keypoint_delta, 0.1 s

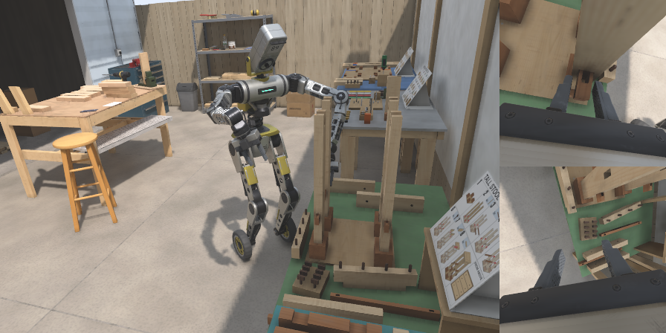R -6 564 1359, 41 91 -2, 88 -40 -26, 59. L 354 875 1719, -20 74 -64, -95 0 30, 33. Base. Camera 1107, -3 40 92, 100 7 0

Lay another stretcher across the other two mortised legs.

R500500500500500500500500500 L500501500495498501504498498
